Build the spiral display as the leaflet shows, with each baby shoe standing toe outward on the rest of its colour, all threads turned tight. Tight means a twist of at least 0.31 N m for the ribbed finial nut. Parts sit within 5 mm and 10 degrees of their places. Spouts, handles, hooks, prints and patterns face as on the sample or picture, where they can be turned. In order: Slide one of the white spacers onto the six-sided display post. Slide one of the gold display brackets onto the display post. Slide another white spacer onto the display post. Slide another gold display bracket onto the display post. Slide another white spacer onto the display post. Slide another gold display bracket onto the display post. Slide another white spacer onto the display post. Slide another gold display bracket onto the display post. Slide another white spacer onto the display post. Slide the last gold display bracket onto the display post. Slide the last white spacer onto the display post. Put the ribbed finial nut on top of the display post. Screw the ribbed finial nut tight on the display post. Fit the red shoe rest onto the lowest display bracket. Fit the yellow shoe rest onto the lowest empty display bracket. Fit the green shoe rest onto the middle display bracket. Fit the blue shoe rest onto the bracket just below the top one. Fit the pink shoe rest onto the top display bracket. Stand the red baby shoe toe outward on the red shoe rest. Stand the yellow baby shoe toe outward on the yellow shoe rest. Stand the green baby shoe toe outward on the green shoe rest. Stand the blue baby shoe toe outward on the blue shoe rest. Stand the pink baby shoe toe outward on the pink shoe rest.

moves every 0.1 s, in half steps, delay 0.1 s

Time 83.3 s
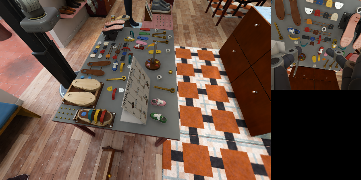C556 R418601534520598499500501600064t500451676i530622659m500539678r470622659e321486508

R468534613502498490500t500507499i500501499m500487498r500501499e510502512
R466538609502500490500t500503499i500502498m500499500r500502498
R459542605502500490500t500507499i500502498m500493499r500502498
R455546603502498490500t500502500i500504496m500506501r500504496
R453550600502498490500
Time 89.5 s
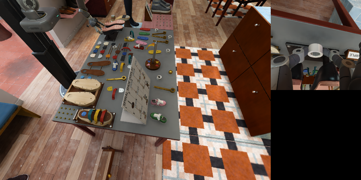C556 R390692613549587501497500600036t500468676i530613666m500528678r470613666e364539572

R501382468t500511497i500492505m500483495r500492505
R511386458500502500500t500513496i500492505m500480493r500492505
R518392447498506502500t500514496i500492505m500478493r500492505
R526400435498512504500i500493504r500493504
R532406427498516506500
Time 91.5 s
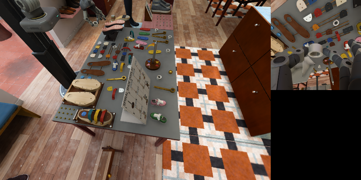C556 R411625514519597484566500575036t500468676i530593676m500528678r470593676e329488506

R488496378504520504500
R480498381502518504500t500507498m500490497
R474500381502516504500m500489497
R468502383502514504500m500490497
R462504385502514504500m500489497
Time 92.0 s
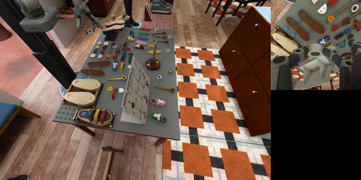C556 R405624481512598486578500562037t500468676i530594676m500528678r470594676e326488498

R454504387502512504500t500509498m500487496
R448506390502508502500t500507499m500489497
R441506394500506500500t500509498m500487496
R437506400500504502500t500510497m500484495e477502471
R445504420500502502500t500511497m500482495
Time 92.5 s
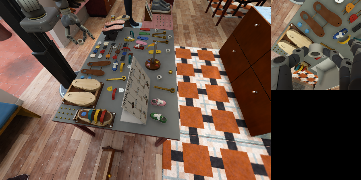C556 R391626450509599487583500555036t500468676i530594676m500528678r470594676e321489490

R458504441t500513496m500481493
R477502471498502500500t500511497m500483495
Rt500507498i500499500m500489497r500499500
Rt500506498m500490497
hold
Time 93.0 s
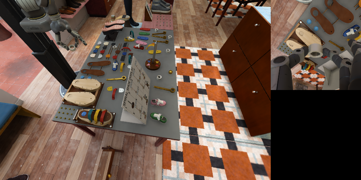C556 R383627439508599487584500554036t500468676i530594676m500528678r470594676e319489488

Ri500501500r500501500 E498500
E485499
E460498
E429497
E398496
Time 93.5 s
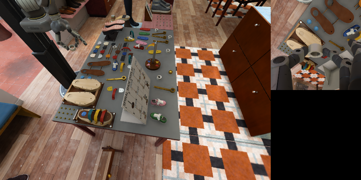C556 R383627439508599487584500554037t500468676i530594676m500528678r470594676e319489488

E373495
E357494
E351493
E355493
E369494
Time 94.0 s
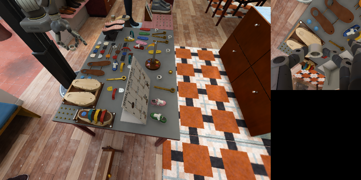C556 R383627439508599487584500554037t500468676i530594676m500528678r470594676e319489488

E393496
E424497
hold
hold
hold
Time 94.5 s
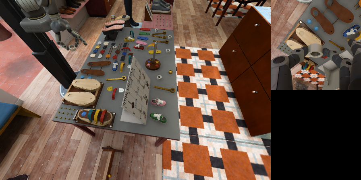C556 R383627439508599487584500554037t500468676i530594676m500528678r470594676e319489488

hold
hold
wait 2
E502500
E514502
E536504
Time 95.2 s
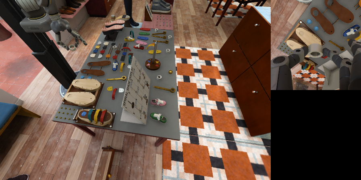C556 R383627439508599487584500554037t500468676i530594676m500528678r470594676e319489488

E563506
E591509
E615511
E636513
E652515
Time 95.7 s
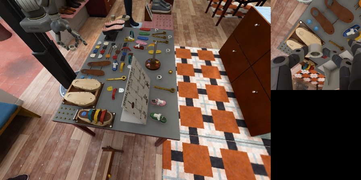C556 R383627439508599487584500554037t500468676i530594676m500528678r470594676e319489488

E663516
E669516
E668516
E661516
E648515
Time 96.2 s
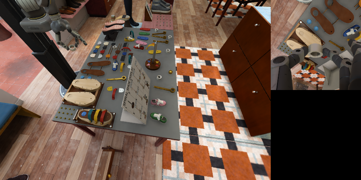C556 R383627439508599487584500554037t500468676i530594676m500528678r470594676e319489488

E631513
E609510
E582508
E553505
hold
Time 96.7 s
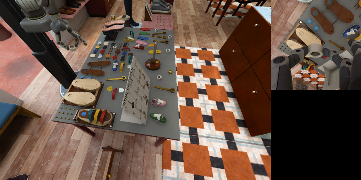C556 R383627439508599487584500554037t500468676i530594676m500528678r470594676e319489488

hold
hold
hold
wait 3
B500500498
B500500494
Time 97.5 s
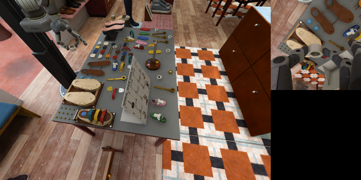C556 R383627439508599487584500554037t500468676i530594676m500528678r470594676e319489488

B500500487
B500500479
R498500499 B500500472
B500500466
R498500499 B500500459
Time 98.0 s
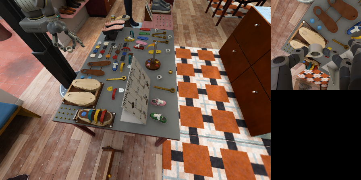C556 R376627431507599486588500547037t500468676i530594676m500528678r470594676e317489485

B500500453
B500500448
B500500443
B500500438
R499498497 B500500433
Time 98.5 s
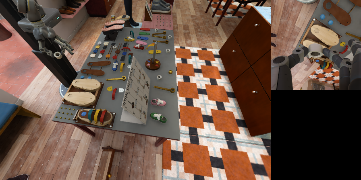C556 R360627415504599485596500530037t500468676i530594676m500528678r470594676e311489479

B500500430
B500500427
B500500424
B500500421
B500500419
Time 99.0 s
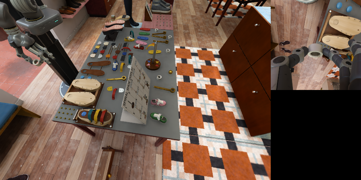C556 R326626397500599485600500498037t500468676i530594676m500528678r470594676e300489473

B500500418
B500500418
B500500418
B500500419
B500500420
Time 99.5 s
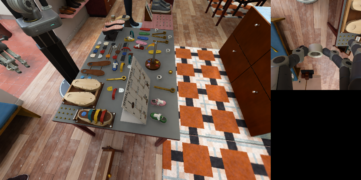C556 R291626390495599486595500470037t500468676i530594676m500528678r470594676e287489470

B500500422
B500500425
B500500428
R501500502 B500500431
B500500436
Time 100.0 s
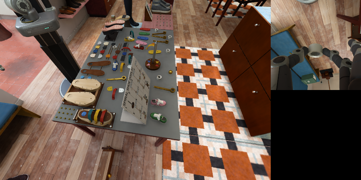C556 R256626394491599488583500444037t500468676i530594676m500528678r470594676e275489472

B500500441
B500500445
B500500450
R502500499 B500500457
B500500463
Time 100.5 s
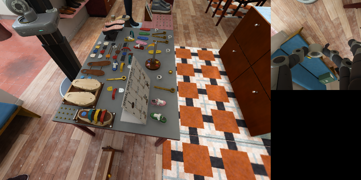C556 R229627404489599490567500426037t500468676i530594676m500528678r470594676e267489475

B500500469
B500500476
B500500483
R503500500 B500500490
B501500495
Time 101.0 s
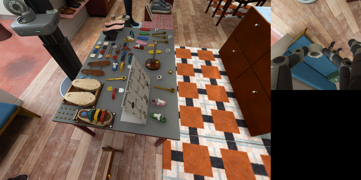C556 R221627409488599491561500421037t500468676i530594676m500528678r470594676e264489476

B506500495
B514500489
B524500480
R499502496 B534499472
B543499465
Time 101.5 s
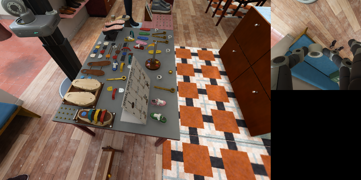C556 R217626404487599491557500418037t500468676i530594676m500528678r470594676e262489467

R497500497 B549498461
B555498456
B560497452
B564497448
B567497447
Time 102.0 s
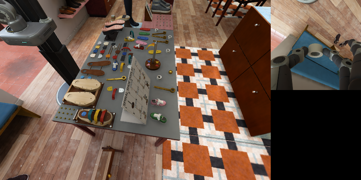C556 R199626387486599494542500409037t500468676i530594676m500528678r470594676e255489441

B567497447
B566497447
B564497449
B560497451
B554497456
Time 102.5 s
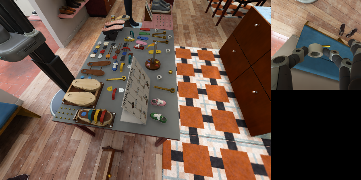C556 R172627369485599497521500402037t500468676i530594676m500528678r470594676e240489412

B549498462
B542498468
B533499474
B524499482
R503498503 B514499489
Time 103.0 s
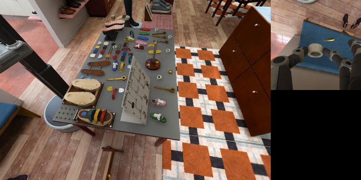C556 R157627363485599499510500401037t500468676i530594676m500528678r470594676e229489397

B506499496
B505499504
B511499511
B519500520
R497502493 B527500530
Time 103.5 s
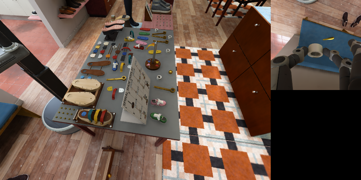C556 R155626358485599498510500401037t500468676i530594676m500528678r470594676e227489391

B534501538
R502500499 B540501545
B546502551
B552503558
R500500496 B557503562
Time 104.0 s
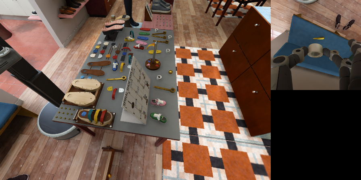C556 R157627321485599496526500403037t500468676i530594676m500528678r470594676e222489363

B561504565
B564504569
R503500499 B567505571
B569505572
B570505573
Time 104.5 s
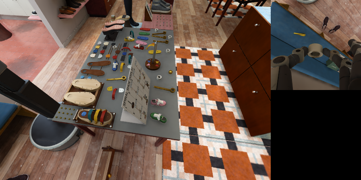C556 R172627262487599493550500413037t500468676i530594676m500528678r470594676e225489319

B570505572
B569505571
B567505569
B564505565
B561505561
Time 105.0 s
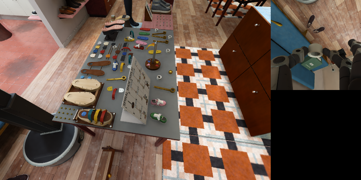C556 R209627202490599489574500433037t500468676i530594676m500528678r470594676e239489276

B557504556
B552504551
B547503546
B540503539
R497498504 B534502533
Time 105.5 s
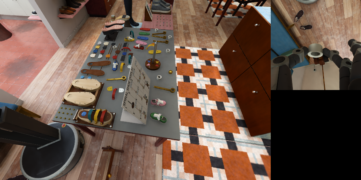C556 R240627171492599488585501447037t500468676i530594676m500528678r470594676e257489248

B527502526
B519502518
R496500501 B512501510
B506501503
B509501498
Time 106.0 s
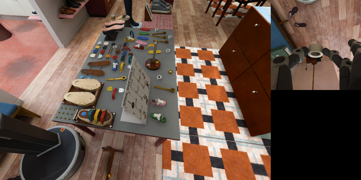C556 R254627159493599487589501454037t500468676i530594676m500528678r470594676e264489239

B523501493
B538501485
B548500477
B551499473
B547499474
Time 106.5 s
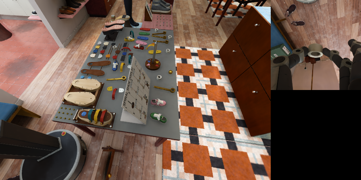C556 R260627144492599487588500452037t500468676i530594676m500528678r470594676e273489221

B537499479
B522500485
B508500491
hold
hold
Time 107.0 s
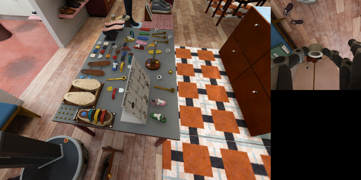C556 R259627133492599488585500447037t500468676i530594676m500528678r470594676e276489211

R504500498
hold
hold
hold
hold
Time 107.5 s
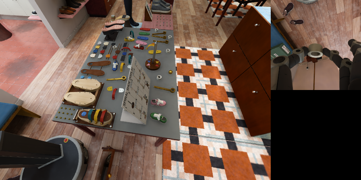C556 R260627133492599487585500447037t500468676i530594676m500528678r470594676e276489212

hold
hold
B500500497
B500500486
B500500470
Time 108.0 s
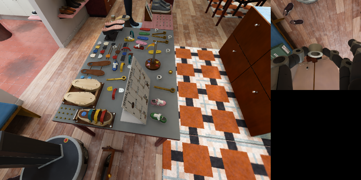C556 R258627133491599487584500446037t500468676i530594676m500528678r470594676e276489212

R498500501 B500500454
R496500502 B500500443
B500500437
B500500436
B500500441
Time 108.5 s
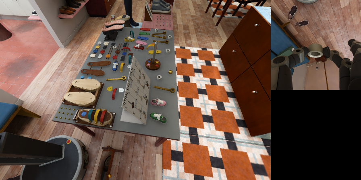C556 R235627141489599489572500431037t500468676i530594676m500528678r470594676e267489215

B501500451
B501500465
R501500499 B500500482
R501500499 B504500491
B516500487
